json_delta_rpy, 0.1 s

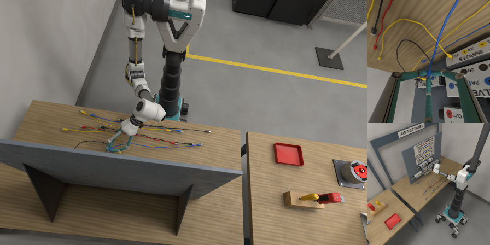R 603 -240 951, 49 -54 -68, 87 36 34, 12, tips 0 -11 200, 7 8 198, -14 8 200. Base. Camera 911 23 1964, -45 7 -89, -10 99 13

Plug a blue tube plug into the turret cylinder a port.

{"arm": {"position": {"x": -0.4, "y": -5.2, "z": -0.1}, "rotation": {"roll": 0.1, "pitch": -0.1, "yaw": 3.9}, "grip": 0.00}}
